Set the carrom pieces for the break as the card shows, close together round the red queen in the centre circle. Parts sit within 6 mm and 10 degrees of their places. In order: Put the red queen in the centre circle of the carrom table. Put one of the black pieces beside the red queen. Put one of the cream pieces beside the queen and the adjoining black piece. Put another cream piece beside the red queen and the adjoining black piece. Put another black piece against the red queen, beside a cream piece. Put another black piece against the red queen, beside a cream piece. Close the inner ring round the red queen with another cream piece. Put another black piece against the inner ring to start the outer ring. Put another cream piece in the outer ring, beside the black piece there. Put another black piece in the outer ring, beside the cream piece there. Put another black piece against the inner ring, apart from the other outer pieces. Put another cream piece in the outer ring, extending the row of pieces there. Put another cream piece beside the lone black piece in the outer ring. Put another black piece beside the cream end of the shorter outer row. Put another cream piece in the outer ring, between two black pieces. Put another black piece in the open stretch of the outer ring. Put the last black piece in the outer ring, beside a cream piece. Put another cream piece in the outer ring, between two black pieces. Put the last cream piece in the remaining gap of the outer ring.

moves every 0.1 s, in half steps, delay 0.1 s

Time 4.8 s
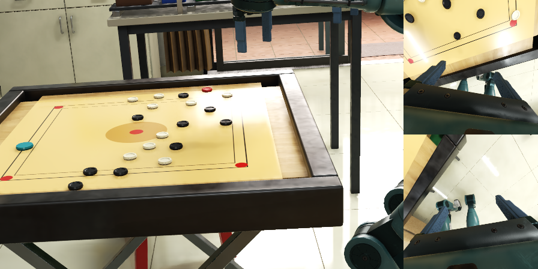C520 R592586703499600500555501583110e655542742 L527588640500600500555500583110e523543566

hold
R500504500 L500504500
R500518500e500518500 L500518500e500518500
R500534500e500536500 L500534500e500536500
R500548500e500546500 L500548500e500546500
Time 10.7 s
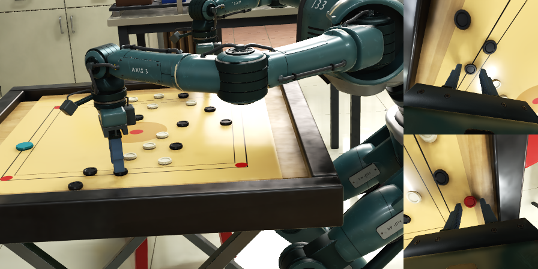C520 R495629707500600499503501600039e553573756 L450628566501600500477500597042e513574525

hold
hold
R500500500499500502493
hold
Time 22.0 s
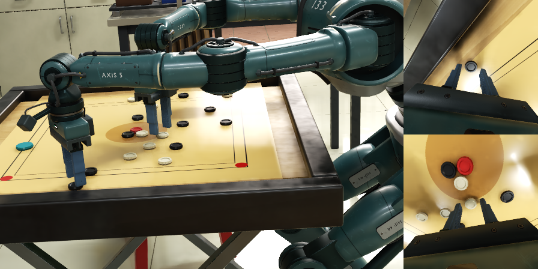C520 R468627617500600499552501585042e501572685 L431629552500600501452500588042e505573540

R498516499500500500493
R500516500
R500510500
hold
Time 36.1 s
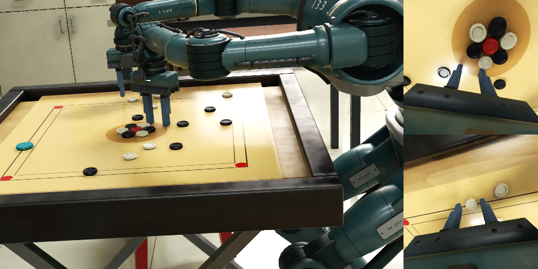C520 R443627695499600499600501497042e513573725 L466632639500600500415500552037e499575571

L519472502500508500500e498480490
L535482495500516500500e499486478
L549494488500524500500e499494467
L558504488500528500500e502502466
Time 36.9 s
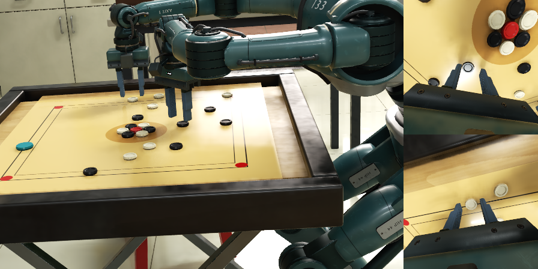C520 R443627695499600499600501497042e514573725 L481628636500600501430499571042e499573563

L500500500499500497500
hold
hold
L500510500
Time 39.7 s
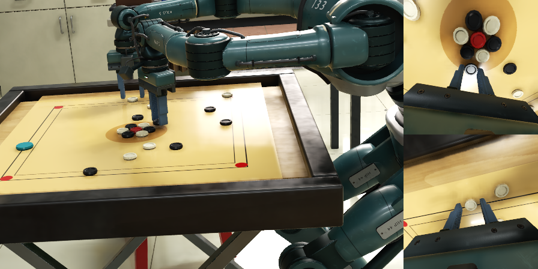C520 R443629695499600499600501497038e514573725 L467631637500600501452499588030e499575569

R500504500
R500502500
hold
R500500500500500500494 L500500500500500500507
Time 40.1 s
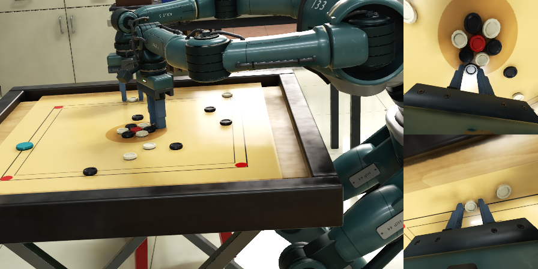C520 R443630695499600499600501497035e513574725 L466632637500600501452499588030e499575569

hold
hold
hold
R500496500 L500498500
R500484500 L502484501
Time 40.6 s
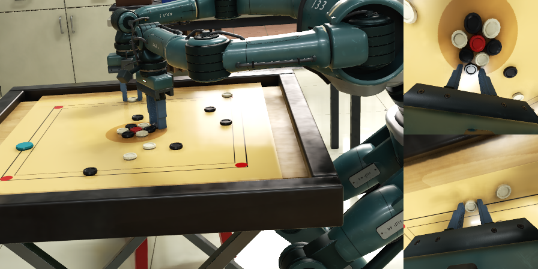C520 R443630695498600499600501497030e513574725 L466632637500600501452499588037e499575569

R502474496 L506472501500502500505e499478497
R507476479 L520472498500506500500
R515486456 L538480497500512500500
R523496432 L557484494500520500500
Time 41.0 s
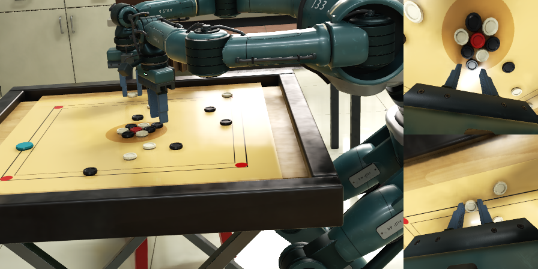C520 R444626693498600499600502497030e513572725 L468627636500600501454499589042e499572568

R527500418 L569484493498526499500
R530500411 L573490492499528497500
R530500411 L574496495501526498500
R530500411 L575500493501526498500e502494479
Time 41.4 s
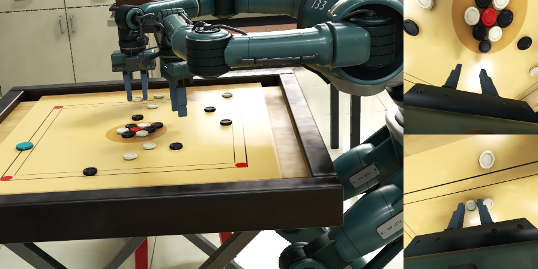C520 R449625677498600499600502497030e511572722 L481624635500600500470500595042e500571562

R530500411e482496462 L575502493500526500500e501494487
R530500411e481492459 L575510493498528499500
R528500414 L570520493498526499500
R526506426 L561522494501522498500
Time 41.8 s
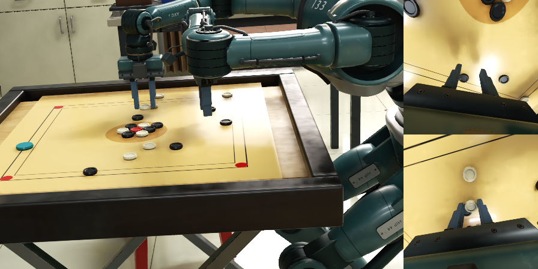C520 R456625657499600499600501497030e507571714 L498625634500600500490500599042e500571558

R520510443 L547518497501518498500
R511508470 L527510499
R502502490
hold
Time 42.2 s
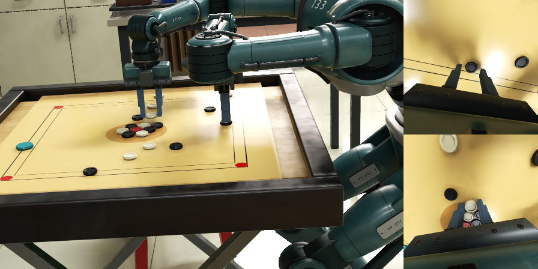C520 R460627645499600499600501497030e505572707 L508629633501600500502500600042e500573558

hold
R500510496
R500518491
R500516489
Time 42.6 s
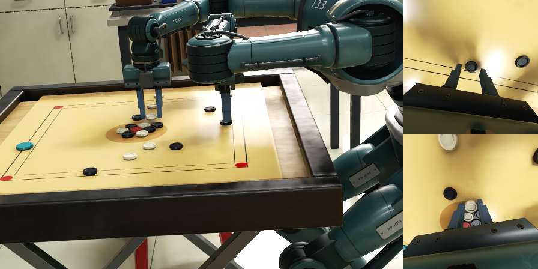C520 R460628644499600499600501497030e505572707 L508629633501600500502500600042e500573558

R500508491500500500507
R500504496
hold
hold
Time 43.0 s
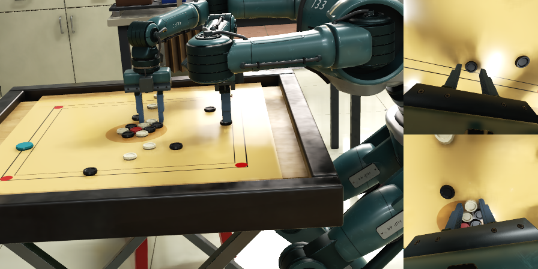C520 R460630643499600499600501497037e504574705 L508629633501600500502500600042e500573558

R500498500
R499484502
R498472504500498500505
R490474513500492500500
R479484524500484500500
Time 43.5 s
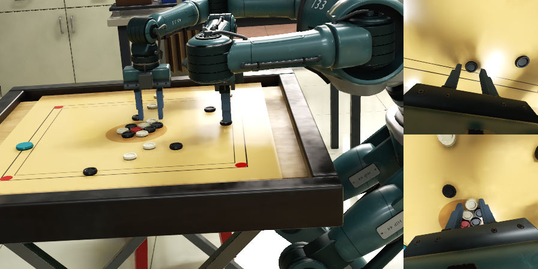C520 R460627643499600499600501498038e504572706 L508629633501600500502500600042e500573558

R468496534500476500500
R463504541500472500500
R466510538500474500500
R474510530500480500500
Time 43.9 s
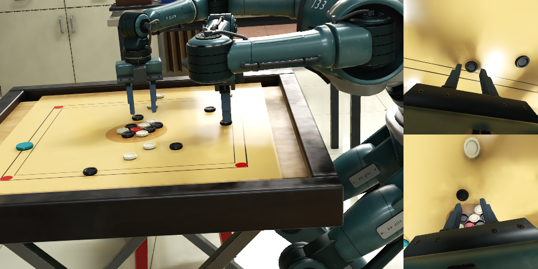C520 R453625651499600499599501516042e505572707 L508629633501600500502500600042e500573558

R485508515502488501500
hold
R500500500
hold
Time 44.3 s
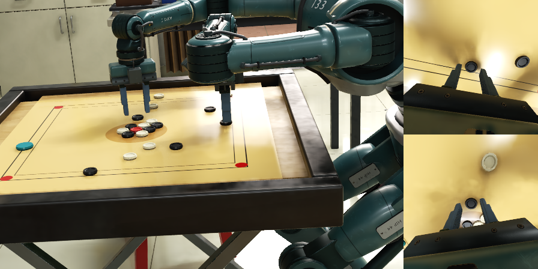C520 R450627654499600499597501523042e505572707 L508629633501600500502500600042e500573558

hold
hold
R500510500
R500518500500500500493
R500518500
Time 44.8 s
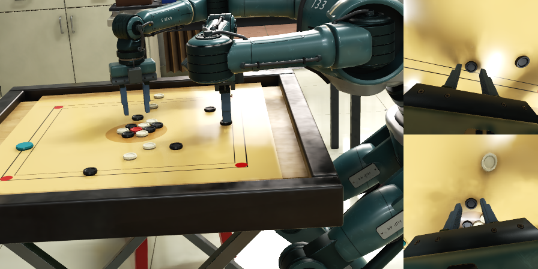C520 R450627654499600499597501523042e505572707 L508629633501600500502500600042e500573558

R501508498
R500504500
R500502500
hold
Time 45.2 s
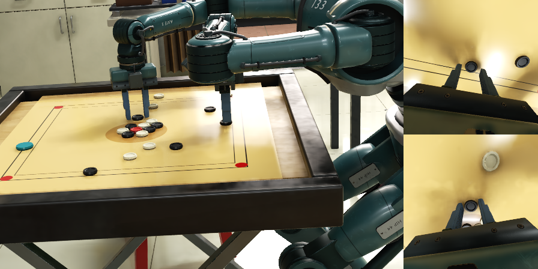C520 R450630654499600499597501523035e505574707 L508629633501600500502500600042e500573558

R500500500500500500494
hold
hold
hold
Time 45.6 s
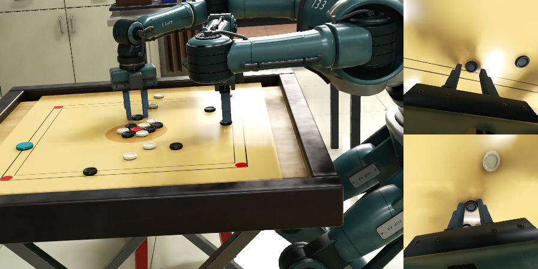C520 R450630654499600499597501523030e505574707 L508629633501600500502500600042e500573558

R500496500
R500484500
R499474497
R499476493500492500500
R498488484500484500500
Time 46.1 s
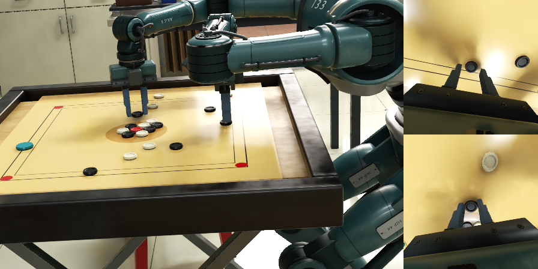C520 R450627654499600499597501523030e505572707 L508629633501600500502500600042e500573558

R499498478500476500500
R499504473500472500500
R498508475500474500500
R498508480500480500500
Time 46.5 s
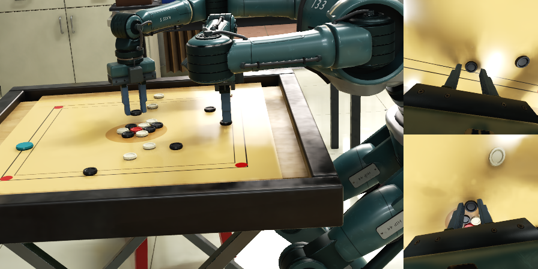C520 R450626649499600499592502539030e504572703 L508629633501600500502500600042e500573558

R498504488500488500500
hold
hold
hold
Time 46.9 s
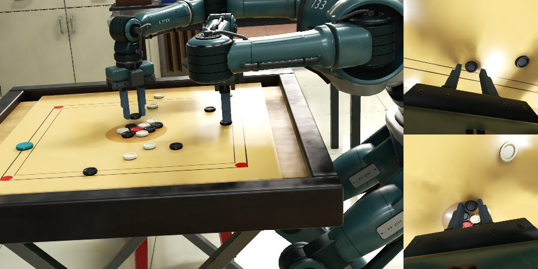C520 R450627647499600499588501548030e503572701 L508629633501600500502500600042e500573558

R504510495 L500508500
R506518492 L500516500500502500493
R506516492 L500516500
R503508493 L502510501500500500500
hold
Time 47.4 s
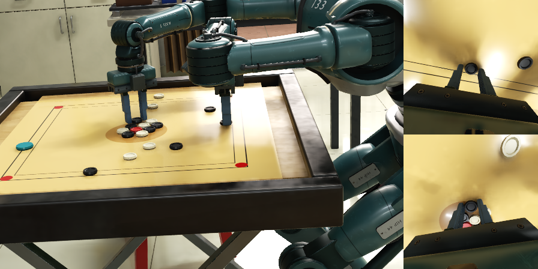C520 R450629645499600499588501547030e503574701 L508631633501600500503500600035e500575558

R501502498 L500502500
R500500500500500500507 L500500500500500500494
hold
L500500500
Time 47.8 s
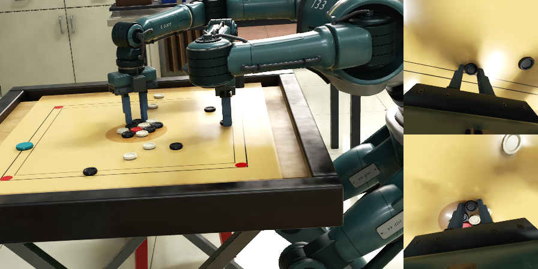C520 R451630645499600499588501547034e503574700 L508632633501600500503500600030e500575558

hold
R498500504
R493500521
R490500539
R505500544
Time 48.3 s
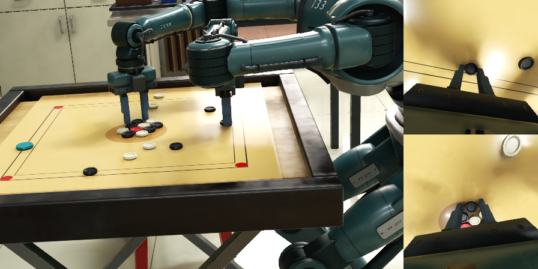C520 R450630646499600499588501548037e503574701 L508632633501600500503500600030e500575558

R522500534 L500498500
R526500511 L500486500
R517500490 L496474498
R509500484 L485476495500506500500
